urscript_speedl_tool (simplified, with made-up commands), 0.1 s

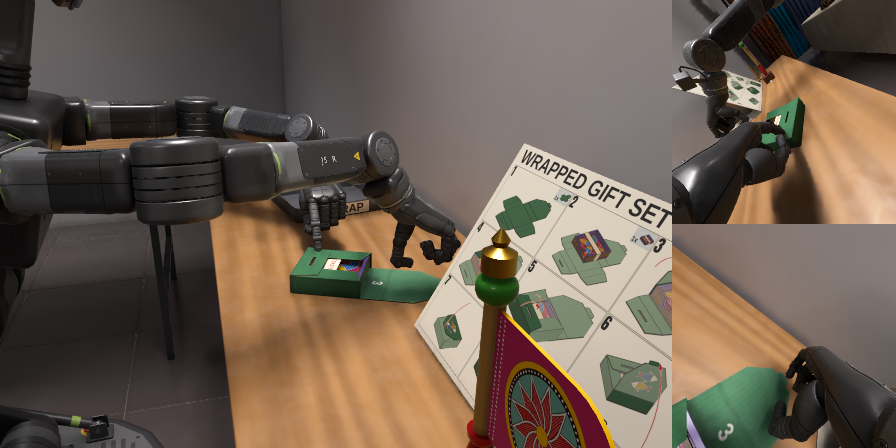R 136 412 878, -2 100 1, 97 2 22, 21, tips 16 22 106, 17 72 108, 6 44 74, -10 40 66, -22 39 59. L -41 423 1033, 5 98 -20, -25 20 95, 0, tips 33 -78 95, 29 -110 121, 6 -40 64, -10 -38 58, -22 -37 55. Base. Camera 1211, -1 35 94, 100 2 0

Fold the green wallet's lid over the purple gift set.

right: speedl(in_tool([-0.022, 0.051, 0.028, 0.05, -0.03, 0.56]), a=5)
right: rq_move(199)
right: set_thumb([0.000, 0.000, 0.000])
right: set_index([0.000, 0.000, 0.000])
right: set_middle([0.000, 0.000, 0.000])
right: set_ring([0.000, 0.000, 0.000])
right: set_little([0.000, 0.000, 0.000])
left: speedl(in_tool([0.000, 0.000, 0.000, 0.00, 0.00, 0.00]), a=5)
left: rq_move(255)
left: set_thumb([0.000, 0.000, 0.000])
left: set_index([0.000, 0.000, 0.000])
left: set_middle([0.000, 0.000, 0.000])
left: set_ring([0.000, 0.000, 0.000])
left: set_little([0.000, 0.000, 0.000])
set_base([0.000, 0.000, 0.00])
